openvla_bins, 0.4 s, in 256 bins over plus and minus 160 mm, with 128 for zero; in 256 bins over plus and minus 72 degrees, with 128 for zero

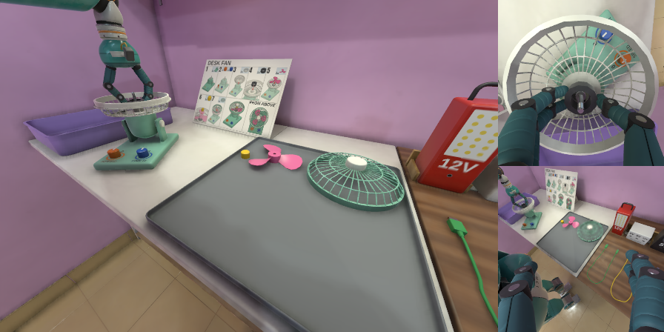R 275 -99 -162, -16 18 97, 99 3 16, 126, tips 0 -75 146, 12 74 147, -12 74 147. L -350 -203 511, 0 85 53, -69 38 -61, 37, tips 0 29 145, 12 -26 147, -12 -26 146. Base. Head 46 32. Camera 256, 0 -85 -53

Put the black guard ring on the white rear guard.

128 128 128 128 128 128 255 128 128 128 128 128 128 128 128 128 128 133 131 128 128 128 45 128 128 128 128 128 128 128 128 128 128 128 128 128 128
